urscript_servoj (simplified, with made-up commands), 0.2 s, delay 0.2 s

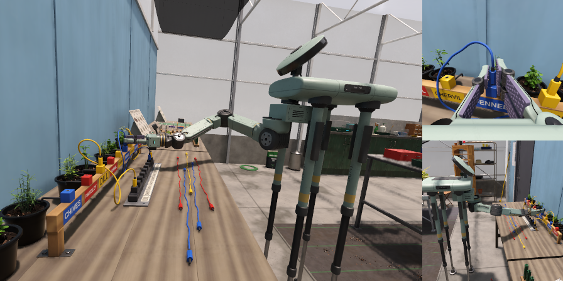R joints 62 103 -108 107 -25 -35 -53, 937 -45 977, 98 22 0, 22 -98 2, 12. Torso joints 614. Base. Camera 682 1023 1174, -14 -98 -16, -99 13 8
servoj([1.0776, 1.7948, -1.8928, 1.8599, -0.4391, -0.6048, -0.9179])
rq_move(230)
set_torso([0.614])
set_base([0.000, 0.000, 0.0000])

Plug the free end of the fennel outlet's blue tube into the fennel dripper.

servoj([1.0654, 1.7668, -1.9195, 1.8446, -0.4454, -0.5946, -0.9220])
rq_move(255)
set_torso([0.613])
set_base([0.000, 0.000, -0.0002])
